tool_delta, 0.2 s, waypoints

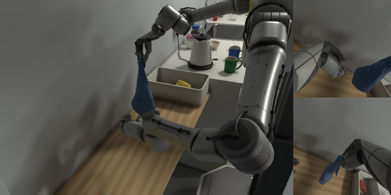R -41 430 992, -8 98 -16, -88 1 48, 0, tips 18 47 133, 18 63 136, 6 57 134, -11 55 131. L -93 616 799, 5 35 94, 100 0 -5, 28, tips 15 -28 134, 24 -72 135, 7 -73 135, -11 -73 131. Camera 818, -3 54 84, 100 6 0

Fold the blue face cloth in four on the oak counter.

R504505502499501511500t503529485i503477491m500493497r500500500 L501514501508501498501t500500500i501499500
